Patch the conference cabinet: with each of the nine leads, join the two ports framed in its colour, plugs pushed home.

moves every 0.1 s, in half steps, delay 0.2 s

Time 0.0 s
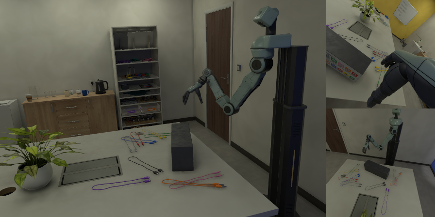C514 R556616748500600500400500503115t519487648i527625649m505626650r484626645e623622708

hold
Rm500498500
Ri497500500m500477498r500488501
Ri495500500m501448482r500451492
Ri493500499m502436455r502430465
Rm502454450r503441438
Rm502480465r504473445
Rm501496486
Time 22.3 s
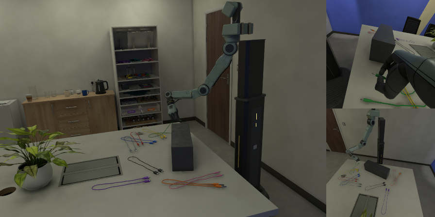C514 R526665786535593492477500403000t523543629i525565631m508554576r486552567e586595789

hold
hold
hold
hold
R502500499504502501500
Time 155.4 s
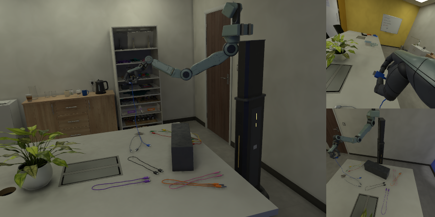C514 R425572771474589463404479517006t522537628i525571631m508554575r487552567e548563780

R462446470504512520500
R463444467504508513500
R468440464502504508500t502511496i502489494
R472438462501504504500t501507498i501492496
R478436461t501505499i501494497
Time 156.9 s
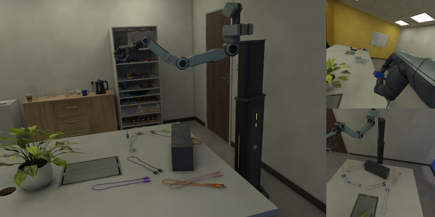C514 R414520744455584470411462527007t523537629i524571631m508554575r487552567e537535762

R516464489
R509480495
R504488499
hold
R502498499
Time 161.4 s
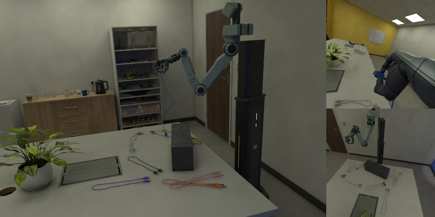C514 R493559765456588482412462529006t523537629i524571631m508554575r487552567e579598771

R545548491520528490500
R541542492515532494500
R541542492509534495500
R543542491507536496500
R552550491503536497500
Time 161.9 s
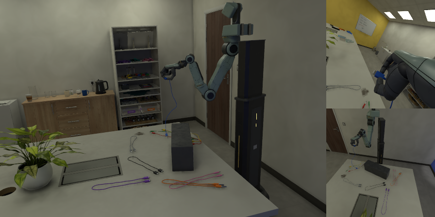C514 R504571764460591504419462545006t523537629i524571631m508554575r487552567e593606760

R561558488501534498500
R568566484501526498500
R572570483502518499500
R574574482502512499500
R573574478499506498500
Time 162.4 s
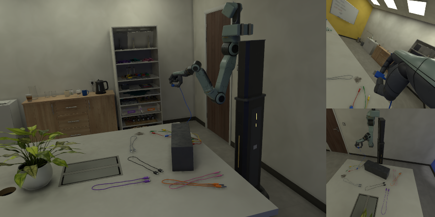C514 R523589761463591517435462566006t523537629i524571631m508554575r487552567e615613758

R570574475499502498500
R567574472
R564576469
R563576465
R561576461497500497500
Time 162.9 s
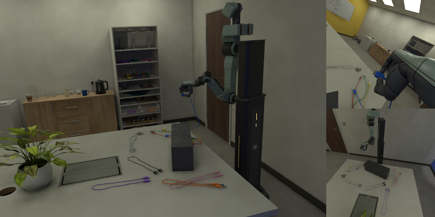C514 R542609753463591518436461567006t523537629i524571631m508554575r487552567e640616770

R558576458496500495500
R553578453493500492500
R548576450488500489500
R543572450482500482500
R537570449478500475500
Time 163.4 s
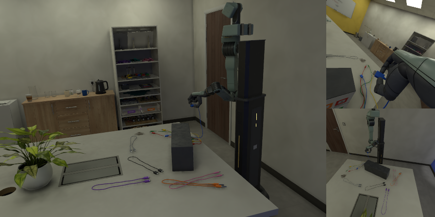C514 R556628742467593514435467569006t523537629i524571631m508554575r487552567e647615781

R530570447476500474500
R525570445474500476500
R522572439480500481500
R519576436488500487500
R516576433493502492500
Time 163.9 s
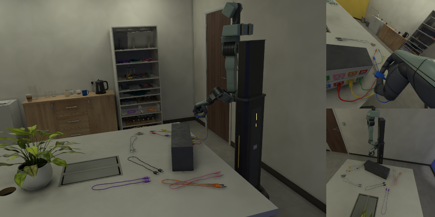C514 R566651725487599493432496573006t523537629i524571631m508554575r487552567e645615780

R512576430494506495500
R508576429496514499500
R505574432498522499500
R499562440499528498500
R495550449498532499500
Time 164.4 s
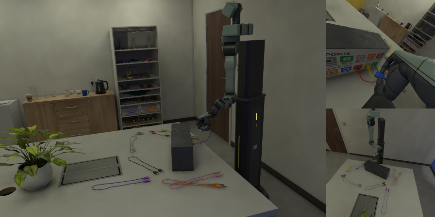C514 R569672706488599492443499582006t523537629i524571631m508554575r487552567e636616767

R493542456498534501500
R492536465499536502500
R490532472497534505500
R486532475497534509500
R485532477498532513500
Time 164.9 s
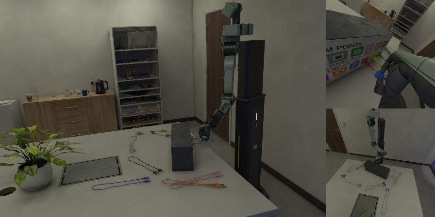C514 R566683696482598496473499596006t523537629i524571631m508554575r487552567e627614747

R486530481496530516500
R488526487496528516500
R488522489498524515500
R491516492497518511500
R494510495498512509500
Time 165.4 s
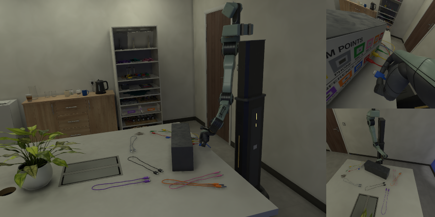C514 R562690692468595500498499600006t523537629i524571631m508554575r487552567e620609734

R495506497499506504500t502511495i502489494
R497502497499502502500t501507497i501493496
Rt501505498i501495497
hold
hold
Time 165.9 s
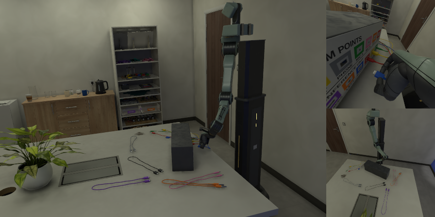C514 R561692691464593501504500600007t523537628i524571631m508554575r487552567e619608731

hold
hold
R492500500501498498500
R482500501503494497500
R471498502503488495500
R468498503504484493500
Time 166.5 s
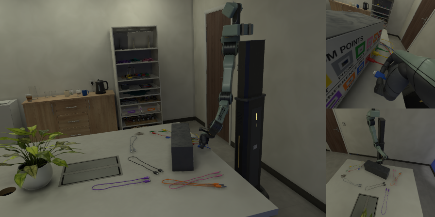C514 R558692691466594501500499600007t523537628i524572631m508554575r487552567e618607730

R468498503
R467498501500496500500
R477498501
R490500501500500500500
R496500501
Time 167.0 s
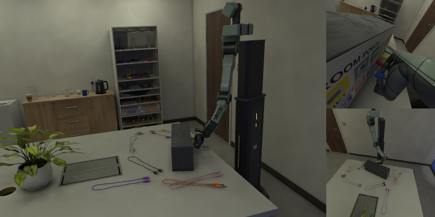C514 R551691692468595500494497600007t523537628i524572631m508554575r487552567e615606730

hold
hold
R498500501499500502500
R496500501499502502500
R496500501499502502500
R494500502
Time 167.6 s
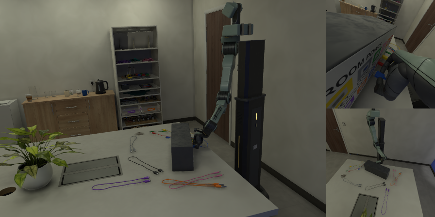C514 R550691692467595500494498600007t523537628i524572631m508554575r487552567e614606729

R494500502
R494500500
R494502500
R494502500
R496500501t501506498i501494498
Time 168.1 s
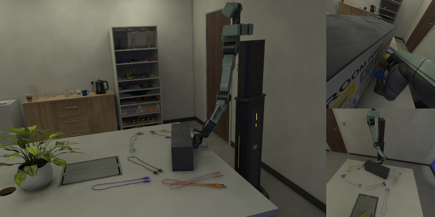C514 R548691692467594500495498600007t523537628i524571630m508554575r487552567e613606729

Rt501508497i501493497
Rt502509496i502491496
Rt502510496i502490495
Rt502512495i502489494
Rt502516493i503486492m500500501r500499501
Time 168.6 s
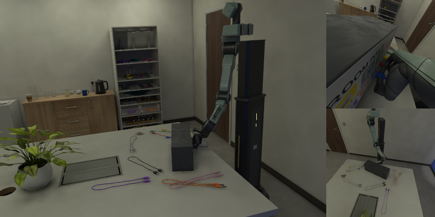C514 R548691692467594500495498600006t523537628i524571630m508554575r487552567e613606729

R496500499498502501500t504525487i505478486m500500502
R493500498t504528484i505474482m500500501
R491500497498504501500t504529483i505473481
R489502497498506499500
R487500498m500500499r500500499
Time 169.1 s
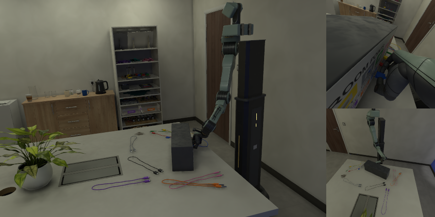C514 R547691692466594500497498600006t523538628i524571630m508554577r487551568e613605728

R487500498498502501500
R485500498
R482502497
R482502497
hold
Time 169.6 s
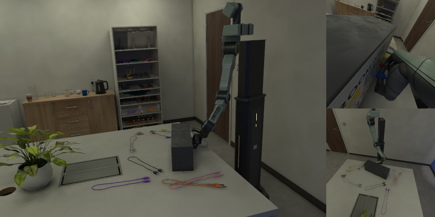C514 R547691692467594501499499600005t521538628i524571631m508554576r487551567e611604727

hold
R493500498
R500500500t504522488i505478486
R502500499t501508496i501492496
Rt500499500i500501500
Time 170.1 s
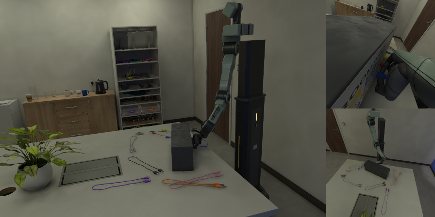C514 R547691692466594501499499600005t521538628i524571631m508554576r487551567e612605727

hold
Rt500499500i500501500
Rt500499500i500501500
Rt500497500i500503500
Rt500494501i499508500m500499504r500499504
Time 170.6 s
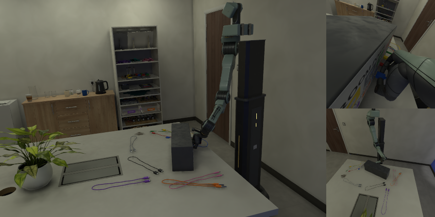C514 R547691692467594500499499600008t521537629i524573631m508554576r487551567e612605728

Rt501494500i499509500m500499507r500497507
Rt501498500i499509500m500501508r500498509
Rt501502500i499508501m500500507r500499507
R507504504498506499500t500503500i498508502m500500506r500500505
R518506503497510497500i498508502m500499505r500500503
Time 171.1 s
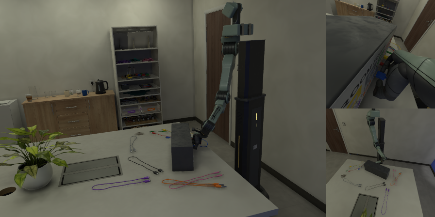C514 R547691691467594500499499600015t522531629i524577629m508553583r487549575e612605727

R524508503497512497500
R524512503497512497500i498507502r500500501
R517510501496512499500
R513508502495512497500i499504502
Ri499502502
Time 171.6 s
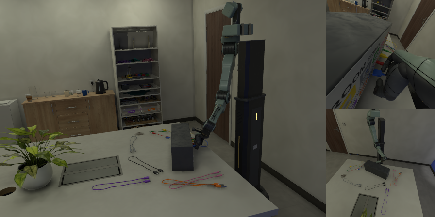C514 R551692691468595502508501600015t522533629i523581630m508552589r487549579e611604725

Ri499501501
Ri499500501
Rt500501500i500499500
Rt501504500i501495500
Rt500503500i501494499
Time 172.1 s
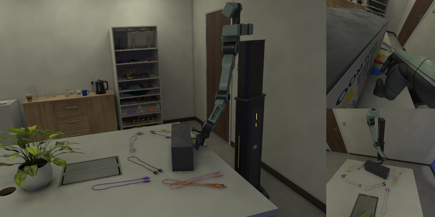C514 R552692691469595502512502599015t522533629i523582632m508552589r487549580e611604726

Rt500503500i501494499
Ri501494500
Ri500495500
R500500500500502500500t500502500i500495500
Rt500503500i500495500
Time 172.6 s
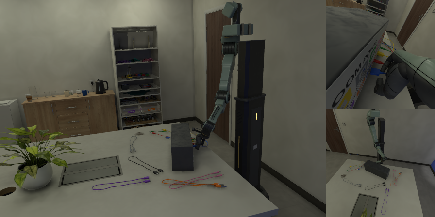C514 R553693691469595502512502599006t522537629i524573631m508552589r487549580e611604726

hold
Rt500504500
Rt500504500
Rt500504499
Rt500502498i501496498
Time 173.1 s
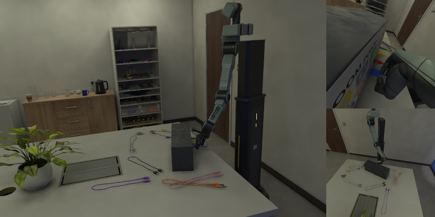C514 R553693691469595502513502599000t522541629i524568631m508552589r487549580e611604725

Rt501506496i502491495m500500497r500500497
Rt501505497i502492496m500500496r500500496
hold
Rt501504499i501495498m500500496r500500497
Rm500500496r500500497
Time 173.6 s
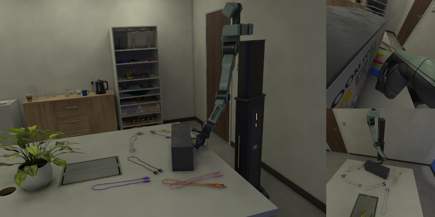C514 R553693691469595502513502599000t522545627i526565629m508552586r487549576e611604726

Rm500500496r500500497
R498500499t500503499i500496498m500500496r500501497
R496502499t500502500i500496499m500500496r500501497
R493502498498502501500t500501500i500497500r500501497
R491502498498504501500i500498500m500501499r500501498
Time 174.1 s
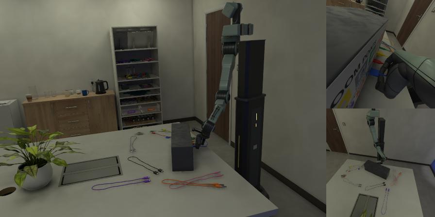C514 R553693691469595502513502599000t522545627i525565630m508553580r487549572e611603725

R487502500498504501500t501501500m500500502r500500501
R485502498498504501500m500500504r500500503
R485500498498504499500t501500500m500500504r500499504
R482498497498504499500m500500504r500499503
R482498497498504501500m500500503r500499503
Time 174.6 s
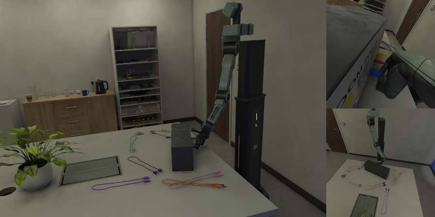C514 R552694691469595502517504599000t521545628i525565631m508553581r487550572e610603724

Ri500498499m500500503
Rr500500502
Rm500500502r500500502
Rt502500501
R489498499
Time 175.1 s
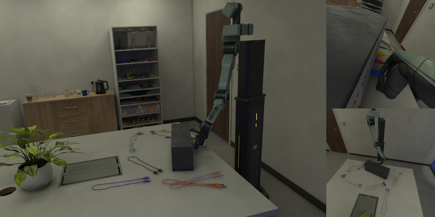C514 R551694691469595502519504598000t520544628i525565631m508553585r487549576e609602724

R487498500m499500501
hold
R485500500r500500501
R487500500
R496498499
R504500499m500500501
R504500499t502498501i500501500
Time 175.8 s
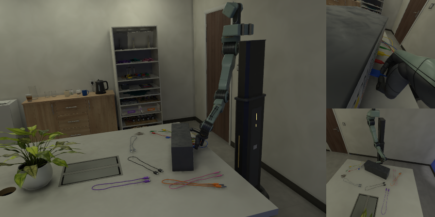C514 R551693691468595502519504598000t521544628i525565631m508552587r487549578e609602724

R502500499t501495500i499507500m500500502r500500501
Rt501493500i499510499m500500502r500500502
Rt500493500i499509500m500500502
Rt500496500
Rt500499500
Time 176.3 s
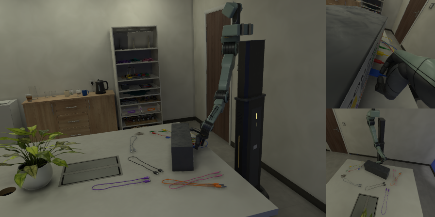C514 R551693691469595502519504598007t522538629i524574630m508552589r487549579e609602724

hold
R502498501t500499500i499503500
R508492500t500495500i499507500
R519482501t500491502i498512500
R535472504499500498500t500490501i498514499
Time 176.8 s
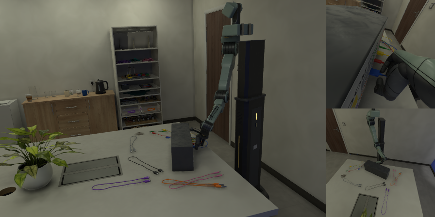C514 R552693691469595502519504598011t522535628i523578630m508552590r487549580e610603725

R548466509498498499500i499507499
R556472519496494499500t500497499i500501500
R560482532493492498500
R559488543491492497500i500498500
R554492555491488497500i500499500
